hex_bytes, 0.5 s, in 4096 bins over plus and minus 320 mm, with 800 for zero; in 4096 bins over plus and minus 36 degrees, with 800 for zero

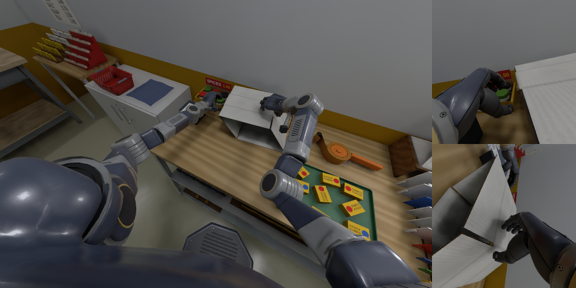R 275 494 556, 27 81 52, -82 -9 56, 61, tips 15 8 125, 21 83 126, 4 85 125, -12 86 122, -28 88 110. L 23 544 682, 55 71 44, -7 56 -83, 47, tips 15 -16 125, 21 -78 125, 4 -78 125, -12 -79 122, -27 -80 110. Base. Head 17 54. Camera 654, 0 81 58, 100 0 0

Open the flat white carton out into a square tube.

81081880C80D7FC8015BF8008008007FC8098058008008008008008008008008007E27DF7D5800800800833800800800800800800800800800800800800800800800800800800800800
